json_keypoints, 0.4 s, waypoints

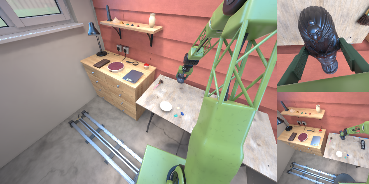R 843 75 922, 32 1 -95, -3 100 0, 74. Base. Camera 14 222 1488, 64 23 -73, 34 -94 0
{"arm": {"points": [804.5, 73.1, 1035.4, 844.1, 27.6, 921.5, 841.2, 121.6, 921.7]}, "base": [0.0, 0.0, 0.000]}

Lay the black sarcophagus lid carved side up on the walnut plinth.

{"arm": {"points": [804.8, 73.1, 1035.6, 844.3, 31.9, 921.8, 841.6, 117.3, 921.9]}, "base": [23.9, 90.3, 0.089]}
